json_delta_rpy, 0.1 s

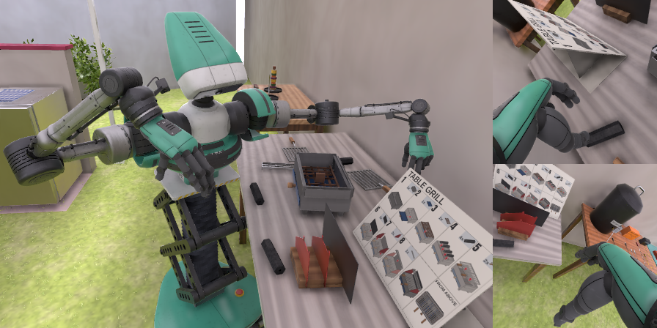R 433 -247 385, 1 0 -100, 82 58 1, 96, tips 15 -12 123, 21 106 124, 4 106 125, -13 107 122, -28 104 102. L 487 576 197, -15 13 -98, -74 64 20, 51, tips 15 -14 124, 24 -80 125, 6 -80 125, -10 -40 66, -21 -39 60. Base. Camera 958 -466 709, -73 52 -45, 57 82 2

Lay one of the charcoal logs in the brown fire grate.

{"left": {"position": {"x": -1.3, "y": 8.1, "z": -20.8}, "rotation": {"roll": 0.4, "pitch": 0.7, "yaw": -1.0}}}
